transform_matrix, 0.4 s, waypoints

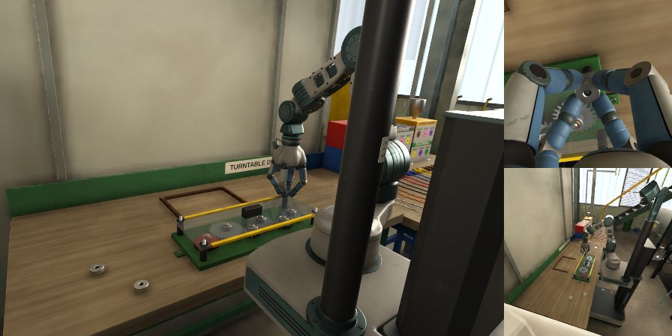R 418 -153 74, 0 0 -100, -83 -55 0, 21, tips 0 -20 156, 20 0 157, 0 20 157, -21 0 157. Base. Camera -290 505 443, 77 -56 -30, -57 -82 6
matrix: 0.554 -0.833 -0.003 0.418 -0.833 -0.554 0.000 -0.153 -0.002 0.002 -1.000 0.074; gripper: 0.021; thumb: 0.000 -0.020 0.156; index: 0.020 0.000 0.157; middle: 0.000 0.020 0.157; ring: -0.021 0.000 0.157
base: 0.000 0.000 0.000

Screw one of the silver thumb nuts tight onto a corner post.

matrix: 0.298 -0.955 -0.003 0.418 -0.955 -0.298 0.002 -0.153 -0.003 0.002 -1.000 0.075; gripper: 0.026; thumb: 0.000 -0.024 0.156; index: 0.023 0.000 0.157; middle: 0.000 0.023 0.157; ring: -0.024 0.000 0.157
